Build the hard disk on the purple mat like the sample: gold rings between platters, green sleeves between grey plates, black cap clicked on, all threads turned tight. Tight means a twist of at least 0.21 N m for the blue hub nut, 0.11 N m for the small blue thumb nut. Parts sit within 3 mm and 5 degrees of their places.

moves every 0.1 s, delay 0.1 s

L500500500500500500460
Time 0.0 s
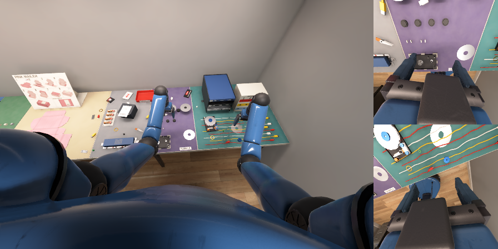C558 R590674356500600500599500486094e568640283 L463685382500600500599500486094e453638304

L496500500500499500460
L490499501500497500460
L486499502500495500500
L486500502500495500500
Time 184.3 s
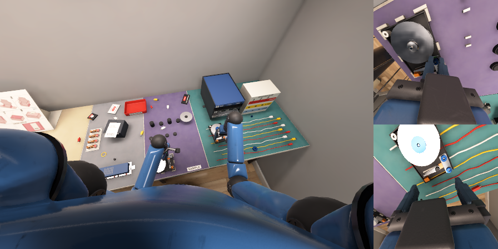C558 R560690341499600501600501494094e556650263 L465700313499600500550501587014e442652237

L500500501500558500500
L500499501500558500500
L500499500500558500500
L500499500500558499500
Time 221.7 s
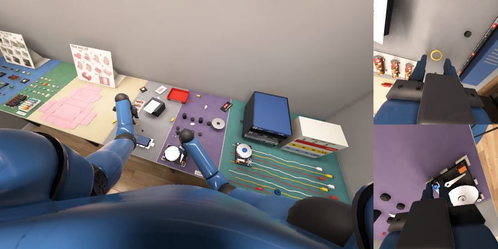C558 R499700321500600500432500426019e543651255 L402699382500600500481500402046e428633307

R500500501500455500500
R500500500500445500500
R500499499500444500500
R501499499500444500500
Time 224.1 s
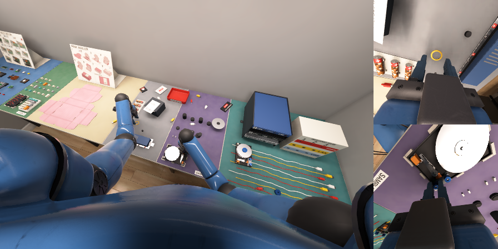C558 R499700321500600501428500569014e543651255 L402699382500600500481500402046e428633307

hold
hold
R500500499500524500500 L501505499
R501500499500548500500 L502510498
R501500499500556500500 L502512498
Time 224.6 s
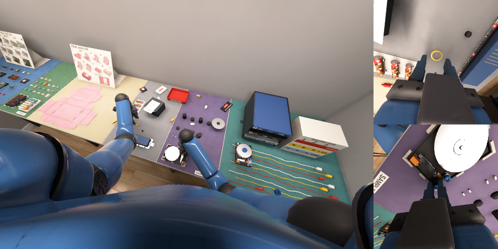C558 R499700321500600500447500585014e543651255 L402701382500600500481500402046e429634307

R500500499500556500500 L502511498
R500500499500556500500 L502507499
R500500499500557500500 L501504500
R500500499500557500500 L500503500
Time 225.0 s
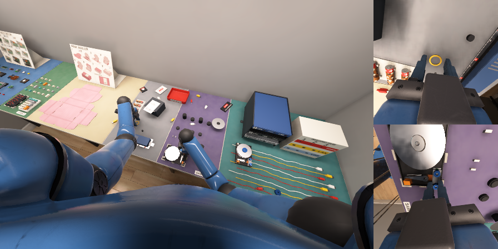C558 R499700321501600500529500596014e543651255 L403705381500600500481500402046e429633307

R500500499500556500500 L499504499
R500500499500557500500
R500500499500557500500
R500499499500557500500
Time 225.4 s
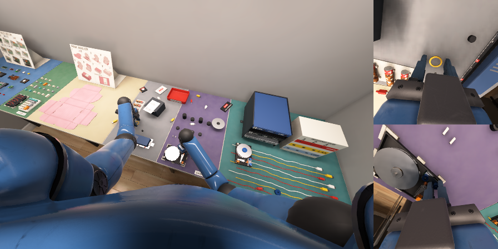C558 R499700321500600500586500551014e542651255 L402706381500600500481500402046e428633307

R500499499500557500500
R500499499500557500500
R500499499500556500500 L500501499500500500500
R500499499500556500500
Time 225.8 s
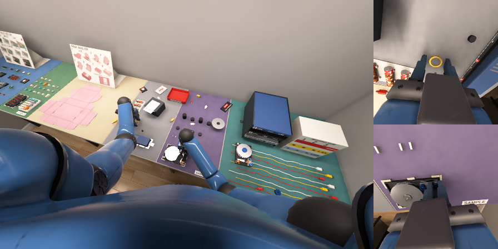C558 R499700321500600500595500468014e543651255 L402706381500600500481500402046e428633307

R500499499500557500500
R500499499500557500500
R500499499500557500500
R500499500500557500500
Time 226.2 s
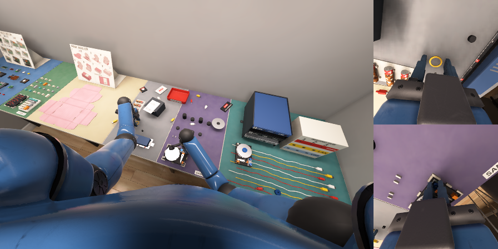C558 R499700321500600500538500407014e543651255 L403706381500600500481500402046e428633307

R500499500500557500500
R500499500500557500500
R500499500500553500500 L500501499500500500479
R500499500500533500500
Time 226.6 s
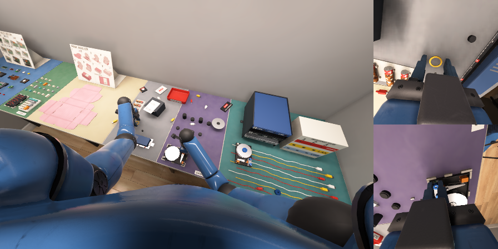C558 R499700321500600500455500411013e543651255 L403706381500600500481500402046e428633307

R500500500500512500500
hold
hold
hold
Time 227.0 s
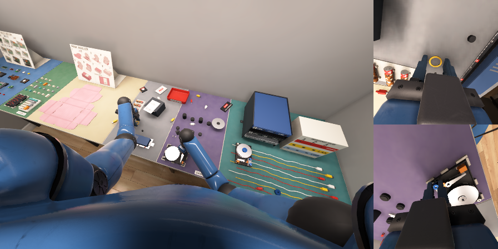C558 R499700321500600500431500427014e543651255 L403706381500600500481500402033e429633307

hold
hold
R500500500500501500510
R500500500500501500505 L500501500500500500490
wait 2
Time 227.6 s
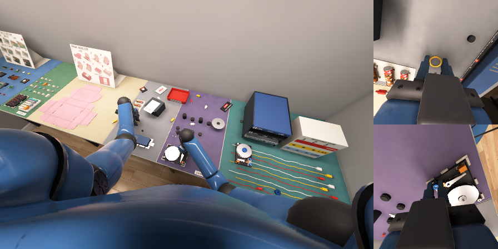C558 R499700321500600500431500428014e543651255 L402706381500600500481500402032e428633307

hold
hold
R500494500 L500496500
R500484500 L500486500
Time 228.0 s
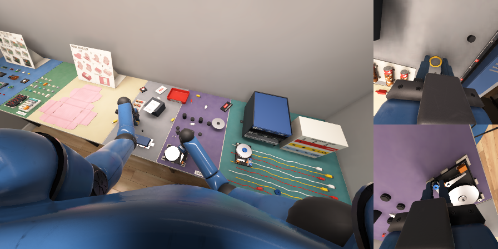C558 R499700321500600500431500428019e543651255 L402706381500600500481500402032e428633307

R506477506500496500500 L505475496
R518475515500490500500 L515468487500499500500
R529480524500486500540 L526470478500498500500
R535488529500484500540 L534480471
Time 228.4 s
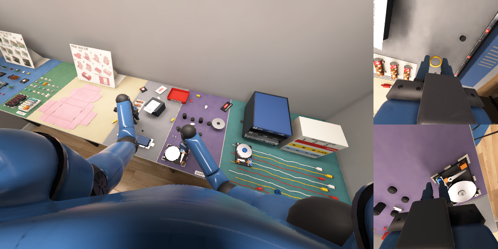C558 R503692324500600500436500423019e543651257 L406696379500600500482500402032e431637303

R538495531500482500540 L539490468499498499500
R538498532500481500540 L540497466499498499500
R538499532500481499540 L540500466499498500500
R538499533501482499540 L540500466499498500500
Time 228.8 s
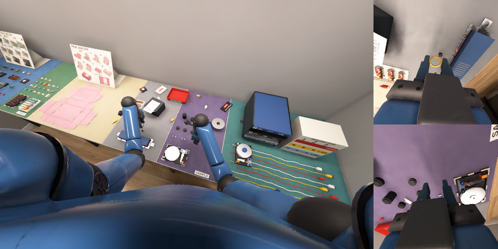C558 R518688337499600499458499409041e545649264 L421691366500600500484500401032e439646289

R538500532501482500538 L540500466500498499500
R538500532501481500500 L541500465500498499500
R538499532500481500500 L541500465499498500500
R537499532500481500500 L540500466499498500500
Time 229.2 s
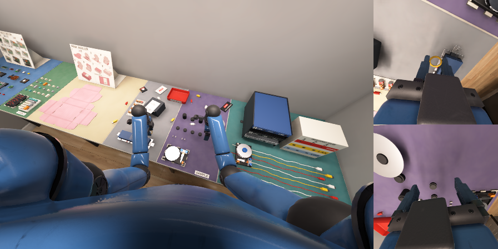C558 R537688353499600500489500401094e549644277 L441691349500600500488500401032e447652269

R537500532501482499500 L540501466500498499500
R538500532501482499500 L540501466500498499500
R537501531500482500500 L540501466500498499500
R535503530500483500500 L540502466499498499500
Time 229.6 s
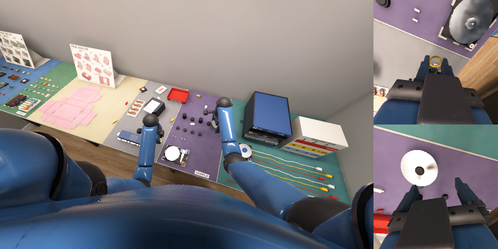C558 R552689366500600500513500401094e553639286 L456691336500600500490500400032e448653259

R528506524501486500500 L538507468499498500500
R516509514501492500500 L534513471500498500500
R506509505 L525517479
R502504501 L513517489
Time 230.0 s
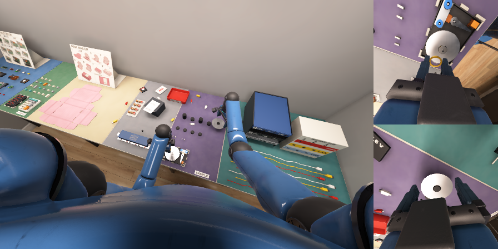C558 R564691376499600499533500405094e558632296 L472694322499600500493500400032e445653248

R500500500 L504513496
L501506499
hold
hold
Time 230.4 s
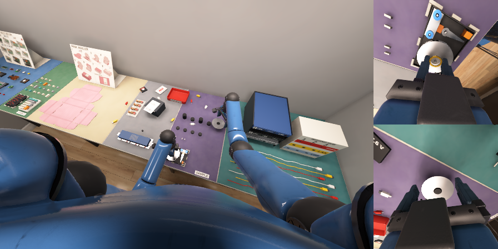C558 R565692376499600500533500405094e559632297 L476699319500600500494500400032e445653246

hold
hold
hold
hold
R500504500 L500501500
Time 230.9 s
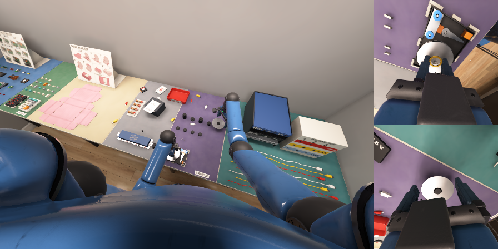C558 R564692376500600500533500405094e559632296 L476699319500600500494500400032e444653246

R500507500500500499500 L500502500
R501508499 L500504500
R500508499 L500504500
R497505498 L500502500
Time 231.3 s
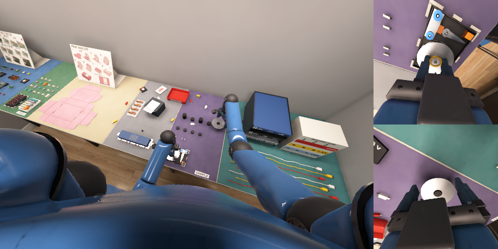C558 R565695376500600500533500405094e558632296 L476700319500600500494500400032e444653246

R494501498
R493500498
R494500498 L500500500
hold
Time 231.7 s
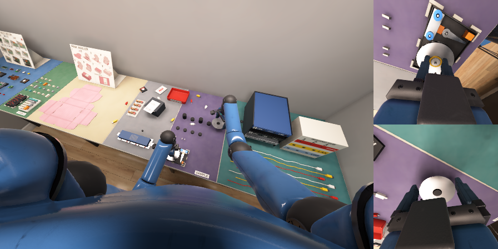C558 R562696375500600500533500405094e558633296 L476701319500600500494500400032e444653246

R498499499
R498499499500499501490
hold
R499499499500500500500 L500500500500500499500
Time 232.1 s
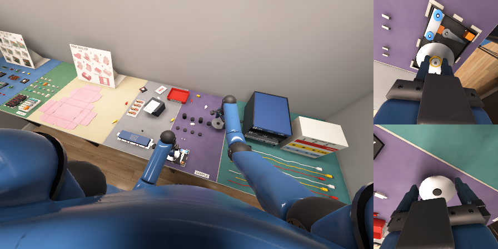C558 R562696375500600500533500406094e557633295 L476701319500600500494500400032e444653246

hold
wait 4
L500499499500500500510
L500499499500500500506
hold
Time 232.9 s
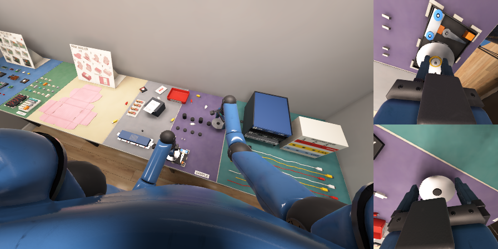C558 R562696375501600500533500406093e557633295 L476701319500600500494500400032e444653246

hold
L500496500
R500499500 L500489500
R498495498 L496483502500498500500
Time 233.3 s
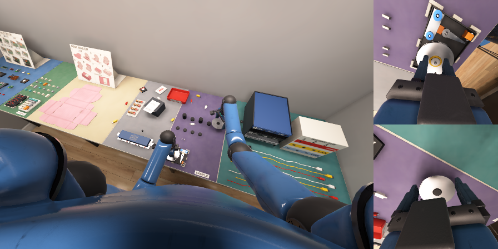C558 R562696375501600500533500406093e557633295 L476700319500600500494500400038e444653246

R495487496 L490480505500495500500
R483485489500498500500 L482482511500491500488
R468489480500495500500 L474487516500486500500
R457495473500494500500 L469492519500483500500
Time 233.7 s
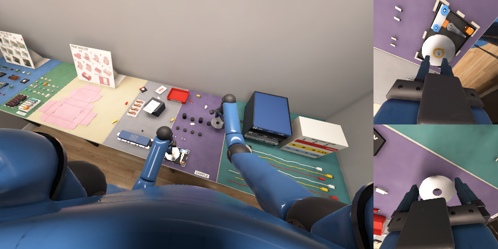C558 R558692373500600500534500406093e556635293 L471693322501600500501500400026e446653248

R454498470499494500500 L467496520500483500500
R454500470499494500500 L467498521500483501500
R453500470500494501500 L467500521500482501500
R453500470500494501500 L468500520500482501500
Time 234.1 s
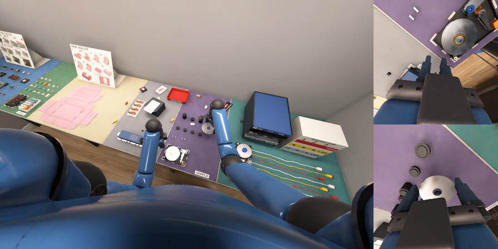C558 R537691359501600500544500410093e547643279 L456690332501600500530500405026e448653256

R454500470500494500500 L468499520500483500500
R454500470499493500500 L468499520500483500500
R453500470499493500500 L467500521500482501500
R453500470500494501500 L467500521500482501500
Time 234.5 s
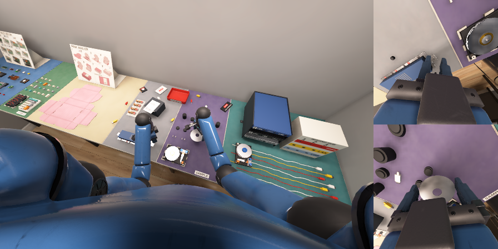C558 R519691347501600500551500414093e543646272 L443690339501600500552499414026e447653263

R454500470500494501500 L468500521500483501500
R454500470499494500500 L468499520501483500500
R454500470499494500500 L468499520501483500500
R455504471500494501500 L468499520500483501500
